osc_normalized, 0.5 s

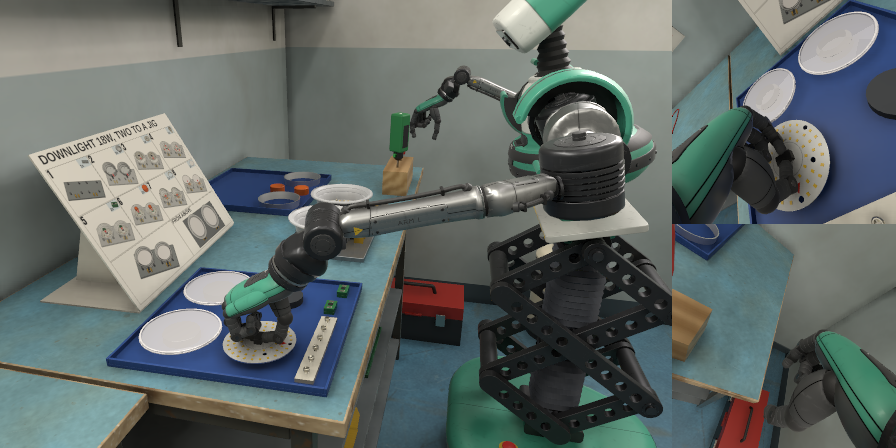R 383 -519 899, 1 -1 -100, 99 -17 1, 35, tips 15 13 125, 15 81 125, 6 43 74, -10 40 66, -22 39 59. L 526 595 795, 0 0 -100, -100 -4 0, 2, tips 18 -33 107, 19 -56 108, 7 -43 66, -10 -41 58, -21 -40 53. Base. Camera 263 1178 1229, 22 -91 -36, -97 -24 0

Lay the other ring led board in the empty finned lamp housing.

[0.000, 0.000, 0.000, 0.000, 0.000, 0.000, 0.27, 0.000, 0.000, 0.000, 0.000, 0.000, 0.000, 0.000, 0.000, 0.000, 0.000, 0.000, 0.000, 0.000, 0.000, 0.000, 0.010, -0.256, 0.292, 0.000, 0.000, 0.000, 1.00, 0.000, 0.000, 0.000, 0.000, 0.000, 0.000, 0.000, -0.011, -0.015, -0.003, -0.015, -0.011, -0.001, -0.001, -0.007, 0.000, 0.000, 0.000]
